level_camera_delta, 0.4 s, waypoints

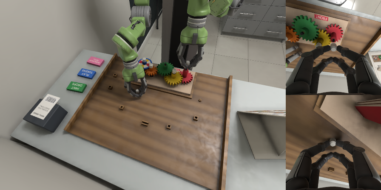R -75 561 381, 7 97 -25, 96 0 29, 13, tips 18 -15 146, 18 14 146, -18 5 146, -18 -6 146. L 150 445 435, -5 96 -26, 98 0 -18, 13, tips 19 14 146, 18 -15 146, -18 -6 146, -18 5 147. Base. Camera 596, -8 84 54, 100 9 0

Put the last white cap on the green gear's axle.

R500500500500500500487t500509496i500487495m500487494r500512495 L500523501502500499487t500492497i500512495m500514493r500486493 B500500500
